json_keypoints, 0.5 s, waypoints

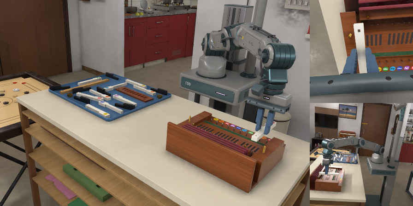R 580 500 148, 1 0 -100, 0 -100 0, 16. Base. Camera 1388 764 551, -69 -60 -39, -67 74 4
{"arm": {"points": [578.6, 499.8, 268.0, 579.8, 518.4, 148.1, 580.0, 482.5, 147.9]}, "base": [0.0, 0.0, 0.000]}

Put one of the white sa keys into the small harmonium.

{"arm": {"points": [578.4, 499.9, 261.4, 580.0, 510.8, 141.5, 580.1, 490.8, 141.3]}}
